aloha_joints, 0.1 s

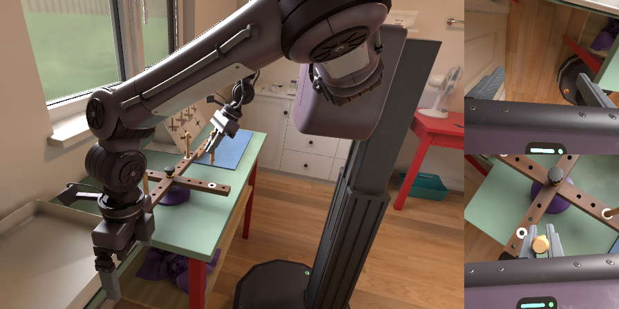R joints 95 25 -107 129 -64 -33 156, 388 6 183, 43 26 -87, 52 -85 0, 13. L joints -38 118 9 100 -55 16 116, 424 464 155, 0 0 -100, 0 -100 0, 110. Torso joints 770. Base. Camera 212 782 568, 11 -89 -45, -98 -16 7
[-0.662, 2.055, 0.155, 1.740, -0.954, 0.281, 2.032, 1.00, 1.663, 0.444, -1.864, 2.245, -1.118, -0.584, 2.730, 0.12, 0.770, 0.000, 0.000, 0.000]

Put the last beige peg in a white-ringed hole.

[-0.659, 2.055, 0.155, 1.741, -0.956, 0.282, 2.032, 1.00, 1.644, 0.317, -1.836, 2.187, -1.134, -0.577, 2.743, 0.00, 0.769, 0.000, 0.000, 0.000]
